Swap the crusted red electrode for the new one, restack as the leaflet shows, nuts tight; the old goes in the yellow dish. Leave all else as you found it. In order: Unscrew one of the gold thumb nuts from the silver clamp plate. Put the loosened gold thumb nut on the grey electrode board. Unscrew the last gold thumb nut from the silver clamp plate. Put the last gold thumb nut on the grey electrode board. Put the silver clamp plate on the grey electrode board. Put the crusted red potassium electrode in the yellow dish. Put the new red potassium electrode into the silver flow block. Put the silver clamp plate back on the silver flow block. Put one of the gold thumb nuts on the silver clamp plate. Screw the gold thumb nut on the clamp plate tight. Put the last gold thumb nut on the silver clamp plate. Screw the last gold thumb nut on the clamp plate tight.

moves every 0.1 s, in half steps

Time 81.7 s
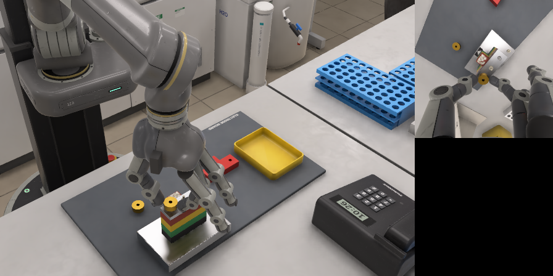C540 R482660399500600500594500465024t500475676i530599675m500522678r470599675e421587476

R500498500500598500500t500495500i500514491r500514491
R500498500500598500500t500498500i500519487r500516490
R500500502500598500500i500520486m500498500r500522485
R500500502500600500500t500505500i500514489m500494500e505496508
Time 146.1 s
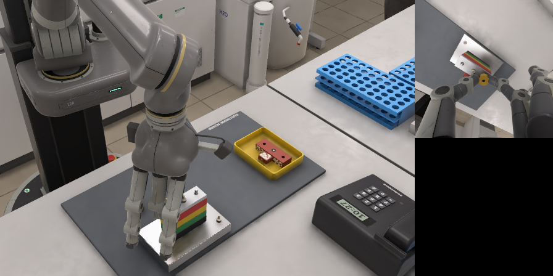C540 R482660399500600500471500404018t500478675i530601674m500519677r470595676e425585479

Ri500495502
Ri500496502m500483494
R500498500500494500500t500508497i500498501m500487495
R502498500500474500500t500503499i500501500m500496499
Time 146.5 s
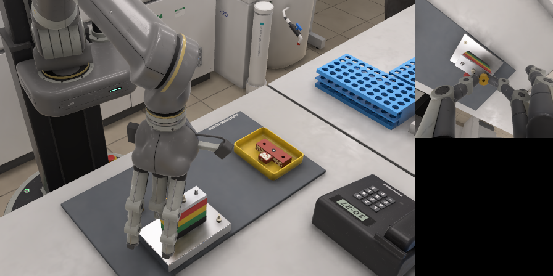C540 R482660399500600500475500403019t500478675i530597676m500519678r470595676e425585479

R502500500500450500500t500499500i500503499m500501500
R500500500500424500500t500498500i500502499m500502500
R500500500500408500500t500497500m500503500
R500500500500402500500t500496500m500503500
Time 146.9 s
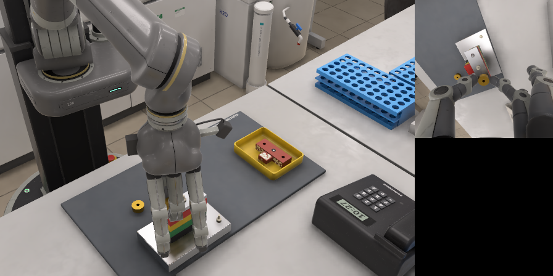C540 R482660399500600500534500406025t500475676i530599675m500522678r470595676e424586478

R498500500500402500500
R500500500500402500500i500507496m500503500r500509496e483506488
R500500500500402500500i500516490r500519490
R500500498500402500500t500505500i500524483m500495500r500528481
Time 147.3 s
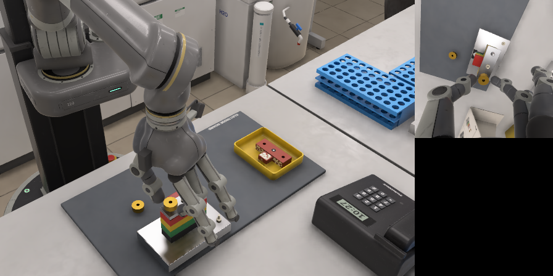C540 R482660399500600500589500455030t500472676i530609669m500525678r470609670e420587476

R500500500500402500500t500505500i500519486m500495500
R498500500500406500500t500505500m500495500r500512490
R500500502500422502500t500501499m500498499
R500500500500452502500t500505498i500498502m500491497r500498502
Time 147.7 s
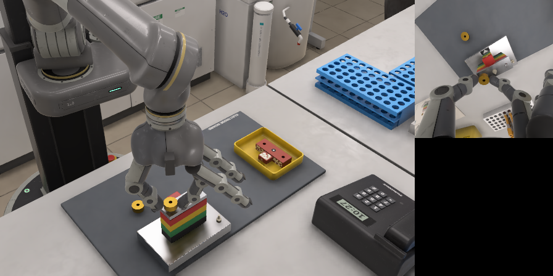C540 R482660399500600500599500517022t500476676i530624657m500521678r470625657e418587474

R500500500500504500500t500510497i500493506m500483494r500493506
R500500500500550500500t500513495m500480492r500493506
R500500500500580500500i500492506r500492506e504498502
R500500500500596500500t500513495i500492506m500480492r500492506
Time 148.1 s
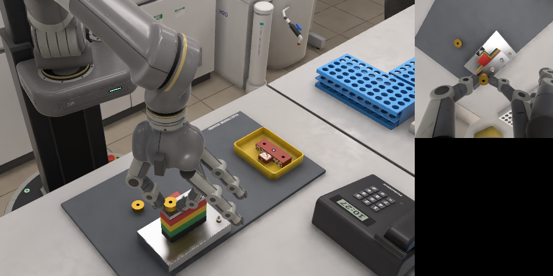C540 R482660399500600500599500485018t500477675i530617663m500519677r470617663e419587475

R500498500500598500500t500513496i500492506r500492506
R500498500500598500500t500512496i500492505r500492505
R500498500500598500500i500492505r500492505
R500498500500598500500i500492505m500481493r500492505
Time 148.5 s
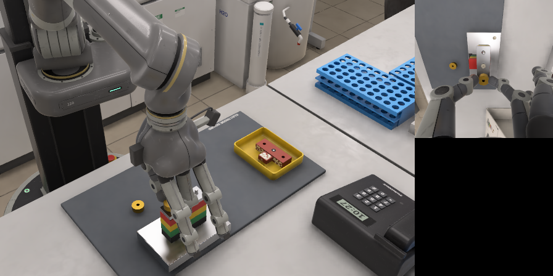C540 R482660399499600500554501416018t500477675i530606671m500519677r470606671e422586477

R500498500500598500500i500492505r500492505
R500500500498598498500
R500500500498592500500t500507498i500499500m500489496r500498501
R500498502500578500500t500501500i500504498m500499500r500504498e504498504
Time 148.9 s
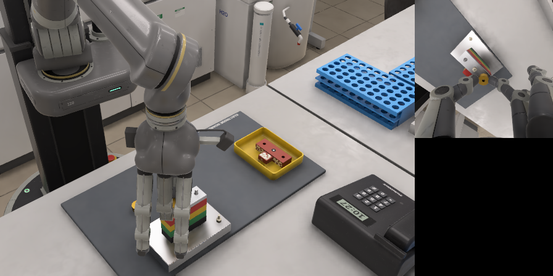C540 R482660399499600500485500401019t500477675i530600674m500519678r470600674e425585479

R502500500500544500500t500499500i500505497m500501500r500505497
R498500500500488500500t500497500m500502500
R500500500500442500500t500496500m500503500
R500500500500416500500m500503500
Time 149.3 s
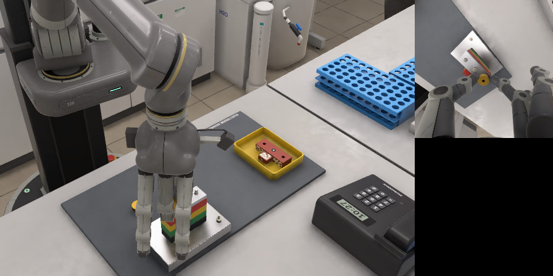C540 R482660399500600500502500400025t500474676i530605672m500522678r470605672e424585479

R500500500500404500500t500497500
R500500500500400500500t500499500i500507496m500503500r500506496
R500500500500402500500t500499500i500513491m500503500r500513491
R498500500500402500500i500513491r500515489
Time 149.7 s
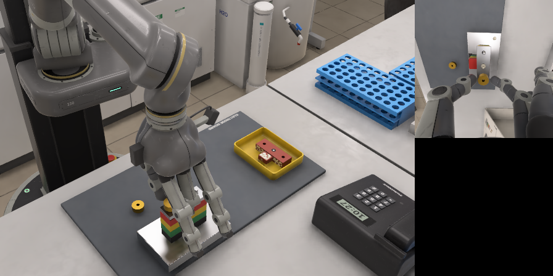C540 R482660399500600499570499429030t500472676i530613666m500525678r470613666e422586477

R500500500500402500500t500502500i500514489m500497500r500514489e485508487
R500500500500402502500t500505500m500495500
R500500500500402502500m500495500r500505496
R500500502500412500500t500505500m500496500
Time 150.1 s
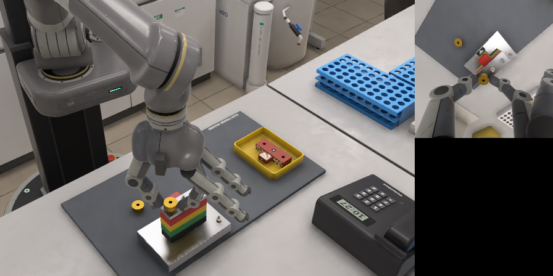C540 R482660399500600500600500496023t500475676i530624658m500521678r470625657e419587475

R500500500500426500500t500502500i500501499m500497499
R500500498500468500500t500506498i500498502m500489496r500496504
R500500500500524500500t500510496i500494505m500481493r500493506
R500500500500566500500t500512495i500491507m500480492r500493506
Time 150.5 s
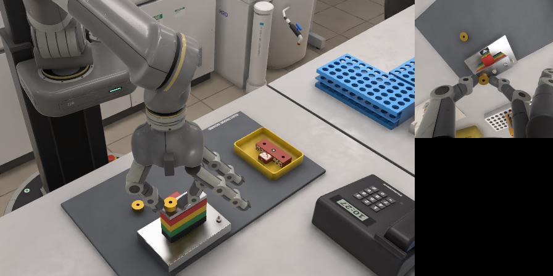C540 R482660399500600499600500504019t500477675i530619662m500519678r470620661e418587474

R500500500500588500500t500513495i500491507m500479492r500492506e508498503
R500498500500596500500i500494505m500480492r500492506
R500498502500598500500i500497502r500492506
R500498502500600500500r500492505
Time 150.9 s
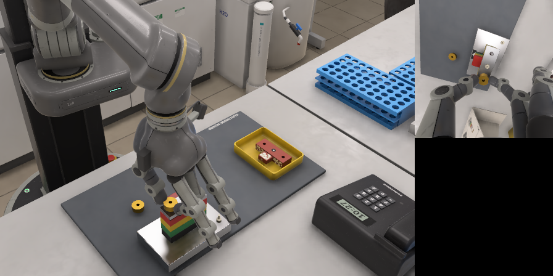C540 R482660399500600500576500436019t500477675i530609670m500519678r470611668e421586476

R500498502500598500500i500499501r500492505
R500498500500598500500i500497502r500493504
R500498500500598498500r500493504
R500498502500598498500t500511496i500499501m500483493e505496506
